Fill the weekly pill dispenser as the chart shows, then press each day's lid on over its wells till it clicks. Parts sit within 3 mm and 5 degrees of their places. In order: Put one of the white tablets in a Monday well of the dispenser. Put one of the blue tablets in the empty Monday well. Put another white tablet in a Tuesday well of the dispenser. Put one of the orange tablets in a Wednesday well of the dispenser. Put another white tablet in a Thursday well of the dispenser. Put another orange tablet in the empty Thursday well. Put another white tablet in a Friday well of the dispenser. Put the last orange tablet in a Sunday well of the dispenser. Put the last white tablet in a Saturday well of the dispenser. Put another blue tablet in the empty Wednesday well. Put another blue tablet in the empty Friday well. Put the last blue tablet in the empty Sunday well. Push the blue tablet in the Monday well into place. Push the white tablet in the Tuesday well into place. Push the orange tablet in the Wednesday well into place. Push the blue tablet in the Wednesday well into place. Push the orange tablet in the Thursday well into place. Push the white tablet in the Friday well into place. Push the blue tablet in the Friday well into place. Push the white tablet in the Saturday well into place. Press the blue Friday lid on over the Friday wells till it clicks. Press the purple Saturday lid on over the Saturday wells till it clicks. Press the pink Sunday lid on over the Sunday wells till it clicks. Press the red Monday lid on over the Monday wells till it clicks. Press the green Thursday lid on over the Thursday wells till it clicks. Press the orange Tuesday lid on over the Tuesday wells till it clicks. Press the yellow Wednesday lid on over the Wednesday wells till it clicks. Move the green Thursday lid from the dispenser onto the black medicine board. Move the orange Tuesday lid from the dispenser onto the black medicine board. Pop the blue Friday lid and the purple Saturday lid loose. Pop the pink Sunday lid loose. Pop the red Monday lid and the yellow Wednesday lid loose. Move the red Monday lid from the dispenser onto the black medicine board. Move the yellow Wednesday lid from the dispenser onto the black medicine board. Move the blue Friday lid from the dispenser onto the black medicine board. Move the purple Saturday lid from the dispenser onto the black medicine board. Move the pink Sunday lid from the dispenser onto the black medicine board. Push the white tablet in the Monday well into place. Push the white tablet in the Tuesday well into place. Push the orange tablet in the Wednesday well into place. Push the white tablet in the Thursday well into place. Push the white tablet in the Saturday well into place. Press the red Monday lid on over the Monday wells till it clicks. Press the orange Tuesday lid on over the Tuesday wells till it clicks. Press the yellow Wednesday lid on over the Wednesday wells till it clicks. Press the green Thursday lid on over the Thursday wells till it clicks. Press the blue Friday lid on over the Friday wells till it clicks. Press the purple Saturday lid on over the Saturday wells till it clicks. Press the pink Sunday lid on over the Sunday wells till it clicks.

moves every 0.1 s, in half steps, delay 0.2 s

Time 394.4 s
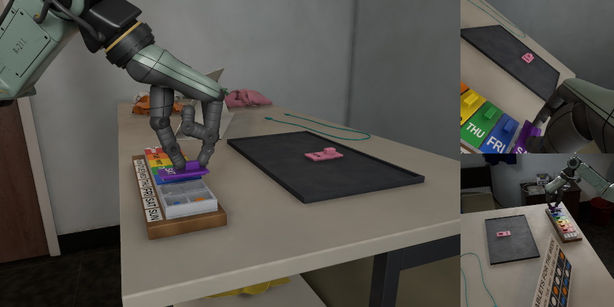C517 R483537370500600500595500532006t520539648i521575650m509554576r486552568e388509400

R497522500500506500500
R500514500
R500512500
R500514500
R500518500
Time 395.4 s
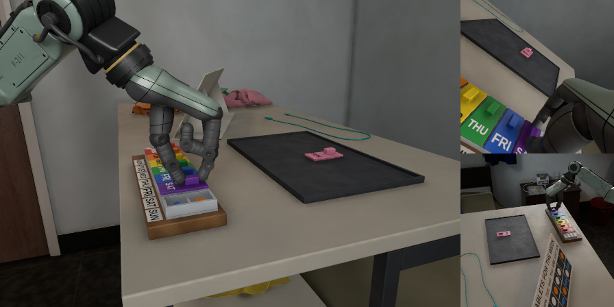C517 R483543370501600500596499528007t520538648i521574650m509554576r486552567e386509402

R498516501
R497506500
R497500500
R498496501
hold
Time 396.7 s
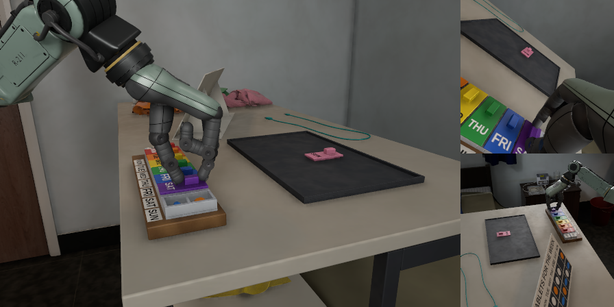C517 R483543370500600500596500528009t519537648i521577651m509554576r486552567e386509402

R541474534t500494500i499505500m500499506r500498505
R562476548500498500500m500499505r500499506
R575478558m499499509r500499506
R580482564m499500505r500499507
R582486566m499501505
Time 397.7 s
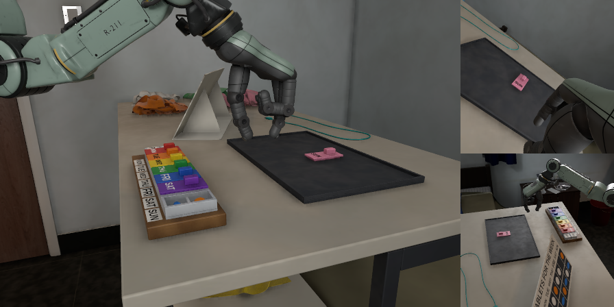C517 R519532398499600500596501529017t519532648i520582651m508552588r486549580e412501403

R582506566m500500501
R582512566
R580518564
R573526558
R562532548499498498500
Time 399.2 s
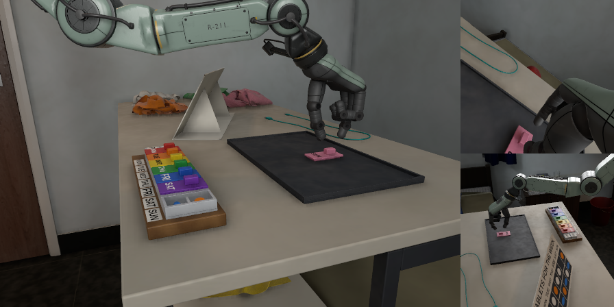C517 R552542425500600500595500531017t519531648i520582651m508552589r486549580e439484412

R498534501
R500528500
R500518500
R500510500
R500506500
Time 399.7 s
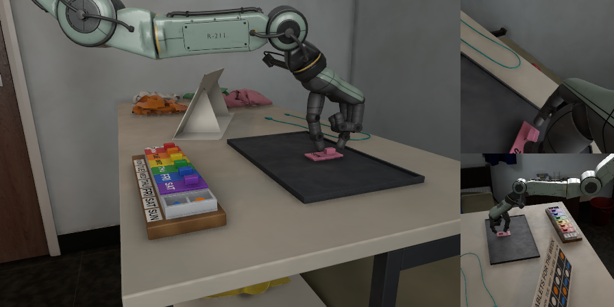C517 R552549425500600500595500530017t519532648i520582651m508552589r486549580e439483412

hold
hold
Rt500502500i501494499
Rt500504500i501493499
Ri501494500
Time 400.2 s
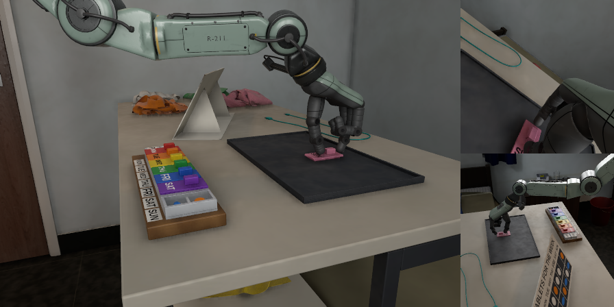C517 R552550425500600500595500530016t519531648i520580650m508552589r486549580e439483412

Rt500504500i500496500
Rt500504500i500501500
Rt500504500
Rt500501500i500497500
Rt501506498i501490498m500500498r500500498
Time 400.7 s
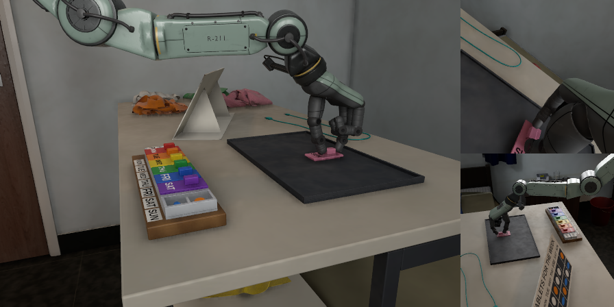C517 R552550425500600500595500530009t519536649i521577650m508553590r486549580e439483412

R500496500t501504498i501491498m500499496r500500496
R498486501
R490474490t500506499i501493498m500500496r500500497
R471468472t500508498m500500497r500501497
R452466451t500509498i501492498m500500497r500501497
R437466435500498500500t501510498i501491498m500500497r500501497
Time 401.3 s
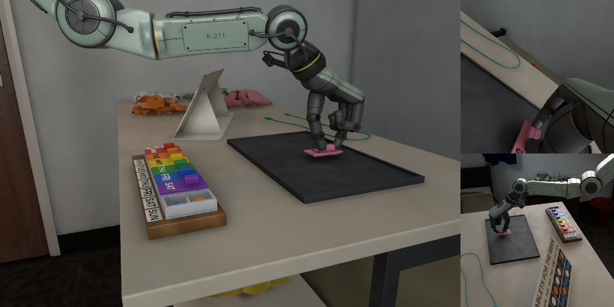C517 R551546423500600500595500530008t520536648i521573650m508552585r486549575e436487411

R428466427
R425470424t502512497i502489496m500500497r500501497
R425472424t502513497i502487496m500501497
R423474423t501514496i502486495m500501497r500501498
R423478423500498503500t501515496i502485496m500501497r500501498
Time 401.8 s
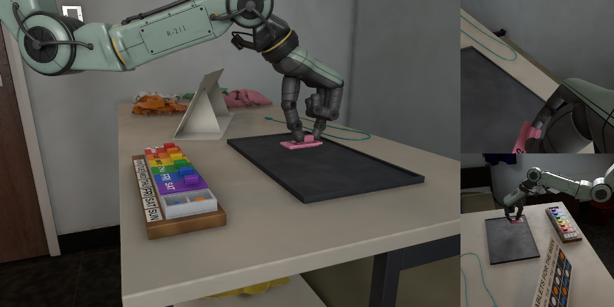C517 R532537405501600500595499530007t519537648i521573650m508552581r486550571e419498404

R423482421
R423484421
R423488421
R423492421t503516496m500500499r500500499
R421498422
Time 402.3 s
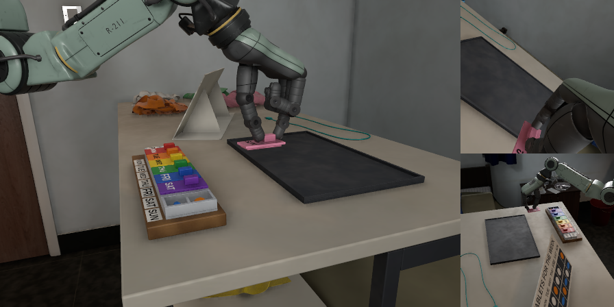C517 R509531382501600500595499531007t519537648i521572650m508554577r486552568e406503398

R425508424500498503500
R433520430
R447526445
R463530463
R480524480
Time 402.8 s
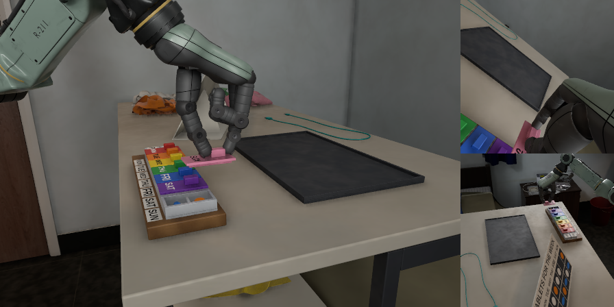C517 R490534363501600500595499532007t520537648i521572651m508554576r486552568e396506394

R491512492
hold
hold
hold
hold
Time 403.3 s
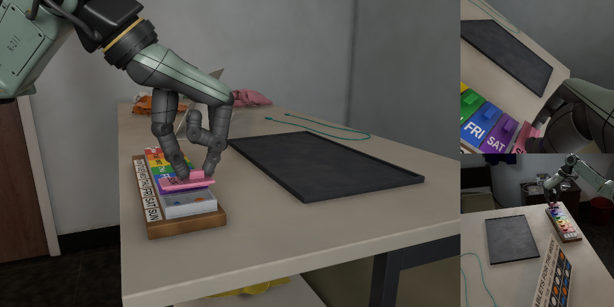C517 R487537360500600500595500532007t520537648i521573651m508554576r486552568e394507394

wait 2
R501498502
hold
R500500500
hold
R500502500
R500516500500502500500
R500528500500506500500
R500526500
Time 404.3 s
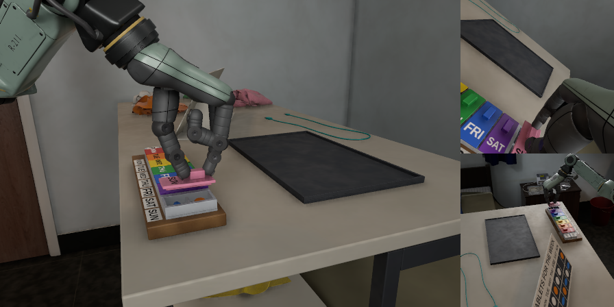C517 R487537360500600500595500532007t520537648i521573651m508554576r486552568e394507395

R500516500
R500512500
R498512501
R498516501
R498522501
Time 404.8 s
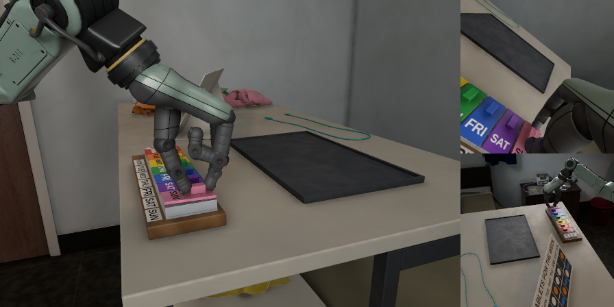C517 R487543360500600500596500530007t520537648i521572651m508554576r486552568e392507396

R498526501
R500530500t501515496i503485495
R498530501
R498528501
R498520501
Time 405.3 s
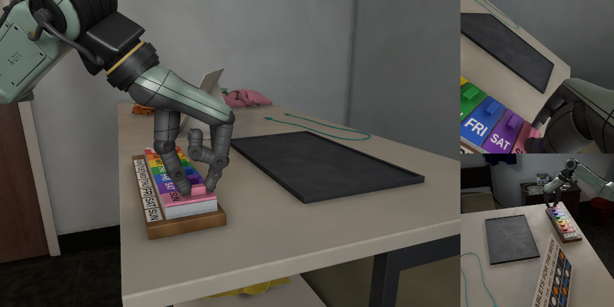C517 R487543360501600500596499529007t520537649i522572650m508554576r486552568e392507396

R498512501
R498504501
R498498501
hold
R498498501
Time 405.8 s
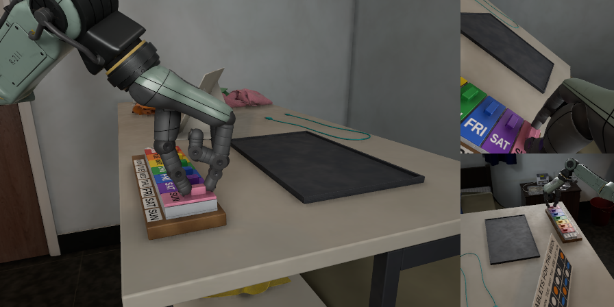C517 R487543360500600500596500529007t520537649i522572650m508554576r486552568e392507396

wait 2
Rt501508498i501492498
R498500501t500499500i500499500
Ri500501500
R498496501t500499500
R500476500i500500499
R503456500500498500500t500499500i500500499
R515454503500488500500t500495500i499505500m500500502r500499502
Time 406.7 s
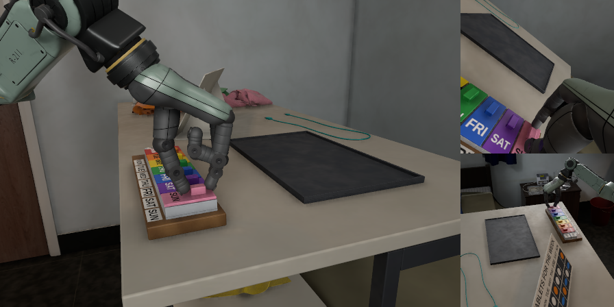C517 R487541360500600500596500529009t520535649i522574651m508554576r486552568e393507396

R529466508501478502500t500492500i498510500m500499506r500498506
R535476509501470502500t500490500i498511500m500499505r500497508
R533480507500466500500t500489500i499511500m500499508r500498508
R529480505500464500500t500489500i499511500m500500506r500499506
R529480508500464500500t500489500i500511500m500500506
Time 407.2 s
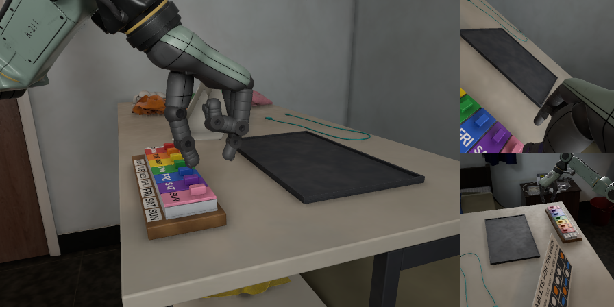C517 R494532362500600500587500550025t519525649i520586650m508552583r486548576e403502389

R530482509500464500500t500489500i500511500m500500504
R532484508500464500500t500492500i500509500r500500501
R531484507502464499500
R531484507502464499500t500499500
R532486508500464500500
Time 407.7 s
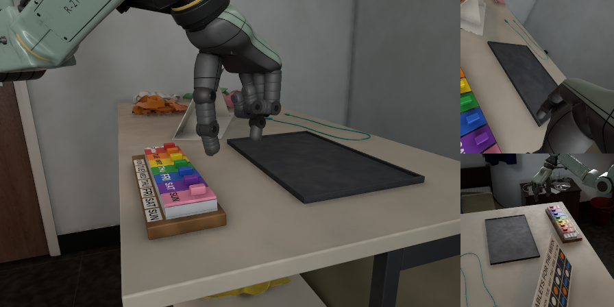C517 R502527364500600500564500576047t519511649i520601650m508552589r486548579e417494382

R532488508500464500500
R532492508500466500500
R529496508500470500500
R516500505500482500500
hold
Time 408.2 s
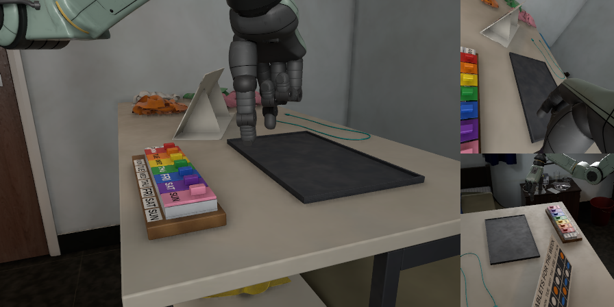C517 R511524366500600500536500593047t519511649i519602650m508552589r486548579e431482377

hold
hold
R500500500
hold
hold
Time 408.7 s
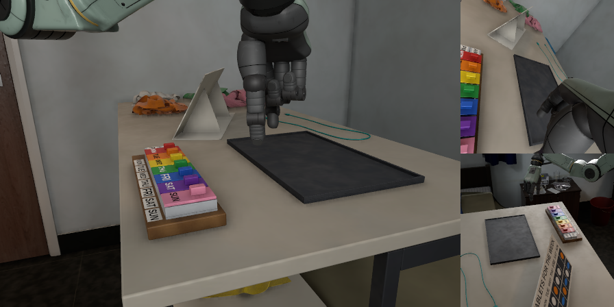C517 R511524366500600500533500594047t519511649i520602650m508552589r486548579e432481377

hold
hold
hold
hold
hold
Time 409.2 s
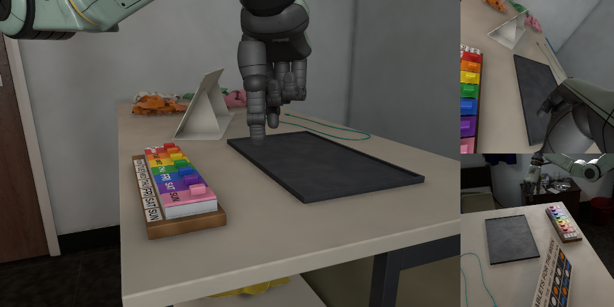C517 R511524366500600500534500594047t519511649i519602650m508552589r486548579e432481377

hold
hold
hold
hold
hold
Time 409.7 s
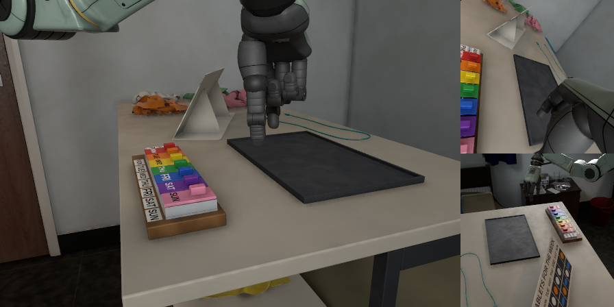C517 R511524366500600500534500594047t519511649i519602650m508552589r486548579e432481377

done
